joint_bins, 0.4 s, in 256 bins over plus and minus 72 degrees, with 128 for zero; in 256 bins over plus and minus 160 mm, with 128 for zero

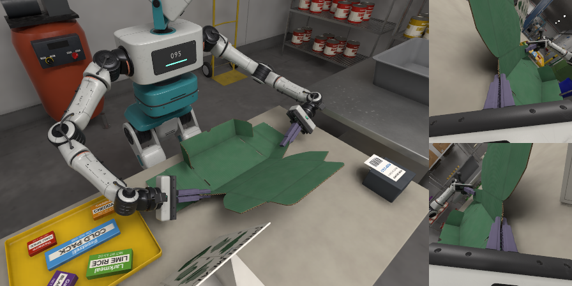R joints 57 51 -67 66 -36 61 -41, 574 -194 53, 22 90 -38, 55 -44 -71, 3. L joints 47 39 -36 55 -61 79 -37, 585 204 54, 17 -91 -37, -58 -40 71, 3. Torso joints 282. Base. Camera 999 -524 734, -58 49 -65, 64 76 1

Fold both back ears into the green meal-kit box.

128 128 129 127 125 135 91 0 128 127 130 126 126 136 89 0 128 128 128 128
